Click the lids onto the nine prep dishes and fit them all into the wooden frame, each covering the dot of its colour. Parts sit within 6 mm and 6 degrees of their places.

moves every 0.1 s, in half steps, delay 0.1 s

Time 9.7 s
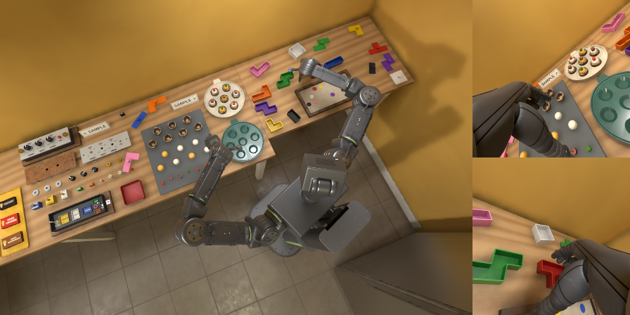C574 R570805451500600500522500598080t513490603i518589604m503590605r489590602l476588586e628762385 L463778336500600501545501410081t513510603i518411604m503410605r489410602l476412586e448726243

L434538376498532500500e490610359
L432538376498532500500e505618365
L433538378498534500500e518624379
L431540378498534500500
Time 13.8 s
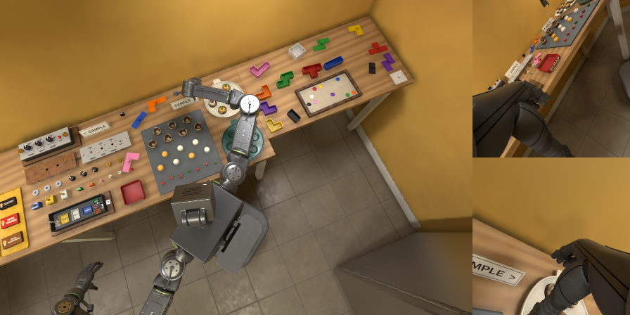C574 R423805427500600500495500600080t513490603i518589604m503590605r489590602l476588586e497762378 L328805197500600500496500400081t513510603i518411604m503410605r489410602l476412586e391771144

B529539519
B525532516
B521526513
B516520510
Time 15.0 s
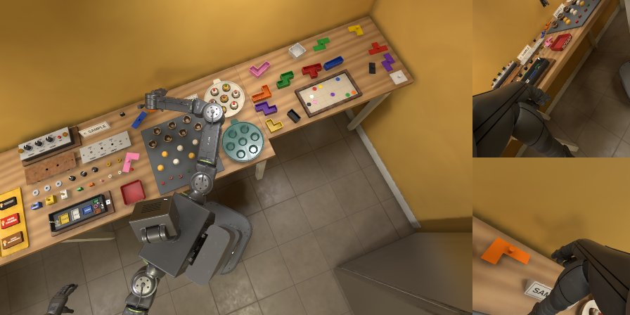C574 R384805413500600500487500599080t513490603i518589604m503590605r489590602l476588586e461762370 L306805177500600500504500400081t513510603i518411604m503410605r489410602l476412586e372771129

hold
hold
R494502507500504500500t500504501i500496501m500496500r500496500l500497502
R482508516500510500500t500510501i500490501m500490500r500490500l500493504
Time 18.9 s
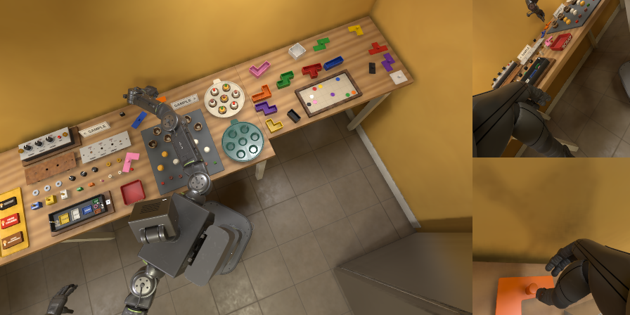C574 R362826432500600500530500595028t513519605i518560605m503560605r493522574l484525573e415768364 L306805177500600500504500400081t513510603i518411604m503410605r489410602l476412586e373771129

R501512496r500501495l502500495
R501526494r500501495l502500495
R500534494r499502495l502500495
R501538494500500502500r499502496l502500495
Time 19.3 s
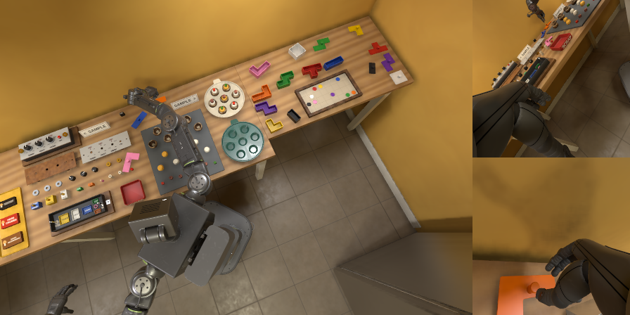C574 R362828432500600500530500595028t513519605i518560605m503560605r494522567l485525567e415769364 L306805177500600500504500400081t513510603i518411604m503410605r489410602l476412586e373771129

R501534496r499502496l501501495
R503532497r499502496l501501496
R502526499r499502496l501501496
R502522499r500503496l501501495
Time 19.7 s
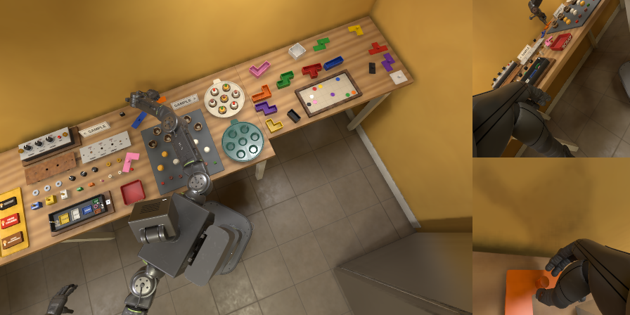C574 R362834431500600500530500595028t513519605i518560605m503560605r493525561l484525562e415772364 L306805177500600500504500400081t513510603i518411604m503410605r489410602l476412586e373771129

Rr500502497
Rl501501496
R502500499l501502496
Rl500502496
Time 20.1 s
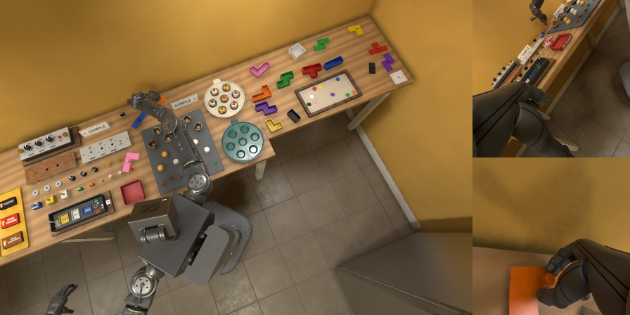C574 R362837431499600500530500595028t513519605i518560605m503560605r493527556l484527556e414774363 L306805177500600500504500400081t513510603i518411604m503410605r489410602l476412586e373771129

hold
Rt500507500i500494500m500493500
Rt500510500i500492500m500490500
Ri500491500m500490500
Ri500493500
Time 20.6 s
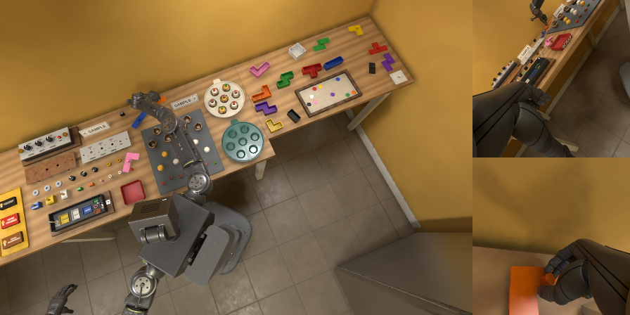C574 R362837431500600500530500595015t513526605i518554606m503553606r493527556l484528553e414774363 L306805177500600500504500400081t513510603i518411604m503410605r489410602l476412586e373771129

hold
Rt500503499i500497499
Rt499504499i500496499m500498499
Rt499506498i500495498
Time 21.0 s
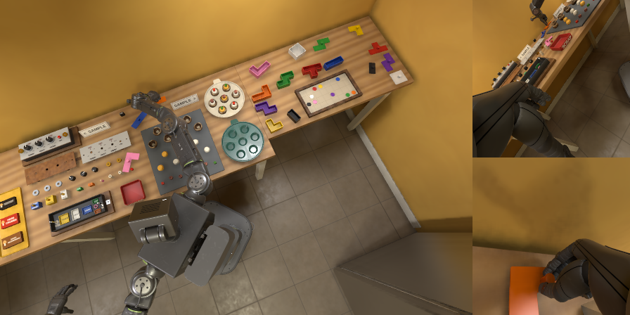C574 R362837431500600500530500595009t513528605i518550606m503549606r493527556l484528553e414774363 L306805177500600500504500400081t513510603i518411604m503410605r489410602l476412586e373771129

Rt499507498i500494498
Rt500509498i499494498m500498499
Rt501509498i499494498
hold
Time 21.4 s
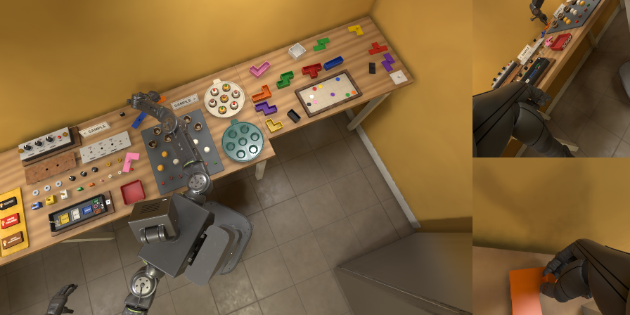C574 R362837431500600500530500595007t511529605i518549605m503549605r493527556l484528553e414774363 L306805177500600500504500400081t513510603i518411604m503410605r489410602l476412586e373771129

hold
R502480499
R502458499
R502422499e509454506 Le498500500
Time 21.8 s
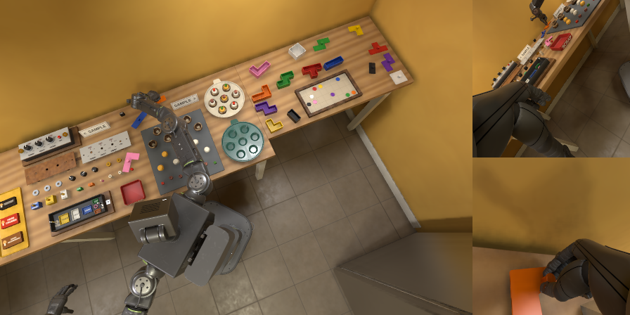C574 R362835431500600500530500595007t511529605i517549605m503549605r493527556l484528553e414774363 L306805177500600500504500400081t513510603i518411604m503410605r489410602l476412586e373771129

R502394499
R501382496500498500500
R499388487500490500500
R495418472500476500500
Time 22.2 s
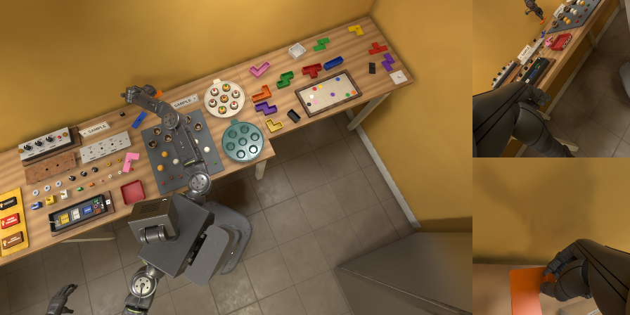C574 R361818431499600500529500596007t511529605i517549605m503549605r493527556l484528553e417765365 L306805177500600500504500400081t513510603i518411604m503410605r489410602l476412586e373771129

R489448454500458500500
R484474430498440500500
R477484410498426500500e576480517
R471488392498418500500
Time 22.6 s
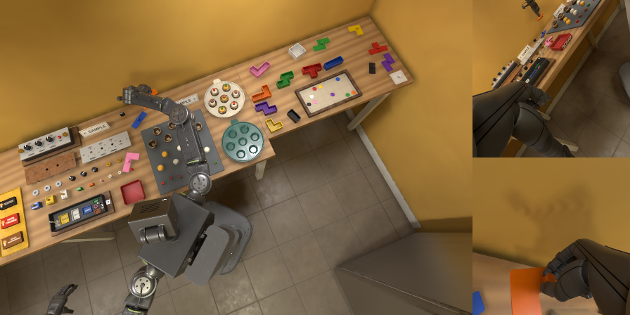C574 R359809422500600500504500600007t511529605i517549605m503549605r493527556l484528553e427759368 L306805177500600500504500400081t513510603i518411604m503410605r489410602l476412586e373771129

R468488381500414500500
R467488376498414500500
R467488374498414501500
R467488374498414501500e526496502
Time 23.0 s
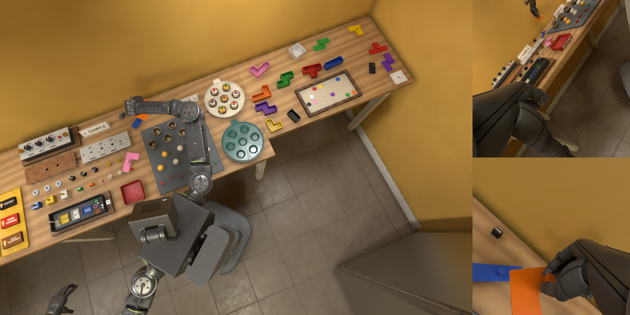C574 R353807403501600501455500589007t511529605i517549605m503549605r493527556l484528553e438757370 L306805177500600500504500400081t513510603i518411604m503410605r489410602l476412586e372771129

R467490376498414501500
R466490378498414500500
R467490383498414500500
R472490396498418500500
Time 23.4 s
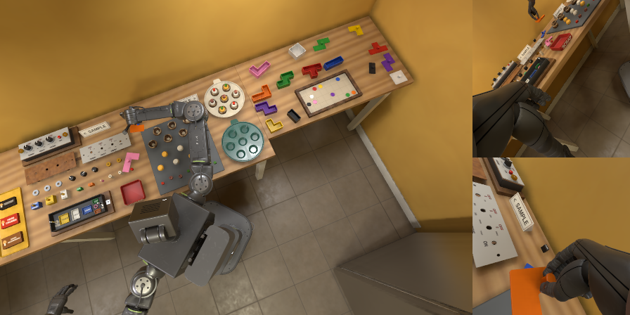C574 R347806381501600501417500556007t511529605i517549605m503549605r493527556l484528553e442756370 L306805177500600500504500400081t513510603i518411604m503410605r489410602l476412586e372771129

R476492414498426501500
R484494438498444501500
R489496460498462501500
R495498478498480501500e494494499
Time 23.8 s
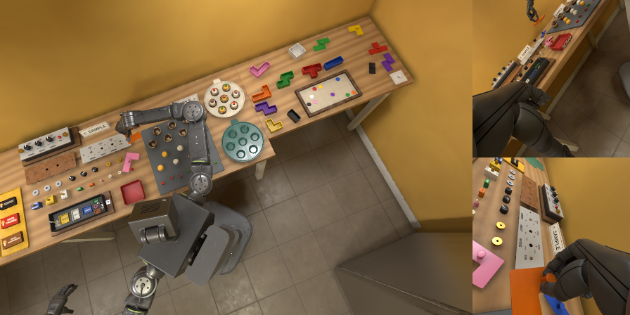C574 R343804367501600501402500519007t511529605i517549605m503549605r493527556l484528553e441757370 L306805177500600500504500400081t513510603i518411604m503410605r489410602l476412586e372771129

hold
hold
hold
hold
hold
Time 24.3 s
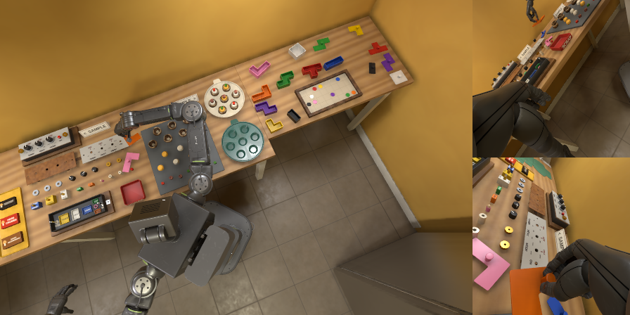C574 R343804365500600500401500513007t511529605i517549605m503549605r493527556l484528553e441756370 L306805177500600500504500400081t513510603i518411604m503410605r489410602l476412586e372771129

B497497499
B492492497
B485486495
B479480493
B472474490
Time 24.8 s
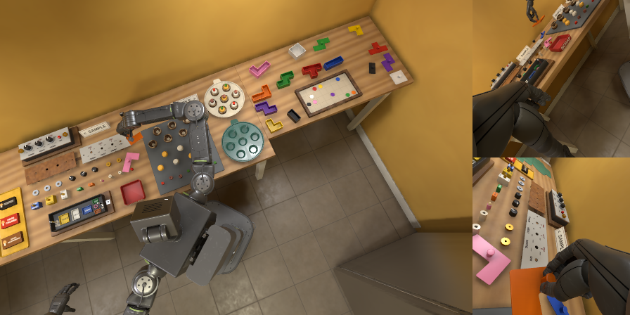C574 R347804367500600500401500514007t511529605i517549605m503549605r493527556l484528553e446756371 L308805179501600500503500400081t513510603i518411604m503410605r489410602l476412586e376771130

B467469488
B462464487
B458460486
B454457484
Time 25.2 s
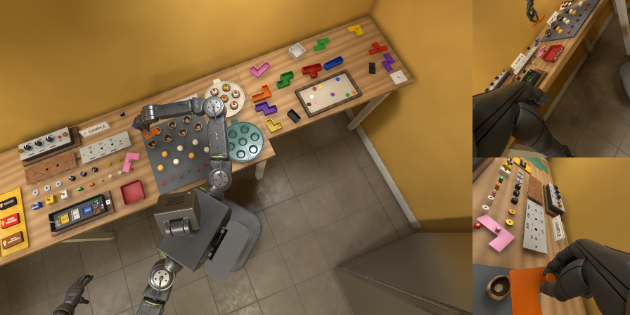C574 R368804375500600500401500517007t511529605i517549605m503549605r493527556l484528553e467756376 L324805188500600500500500400081t513510603i518411604m503410605r489410602l476412586e389771137

B451454483
B448451482
B446450481
B445449480
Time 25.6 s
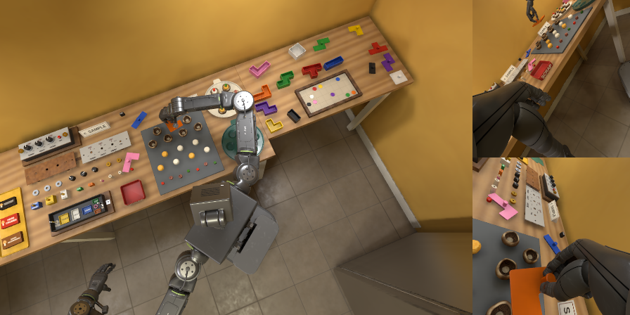C574 R401804385500600500402500522007t511529605i517549605m503549605r493527556l484528553e499756381 L348805200500600500495500400081t513510603i518411604m503410605r489410602l476412586e411771146

B445449481
B445449481
B447450482
B449452482
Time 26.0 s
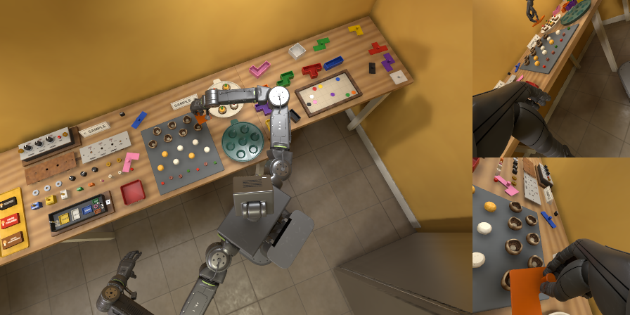C574 R439804394500600500404500527007t511529605i517549605m503549605r493527556l484528553e537756385 L376805213500600500490500401081t513510603i518411604m503410605r489410602l476412586e435771156

B451454483
B454458484
B459461486
B464466487
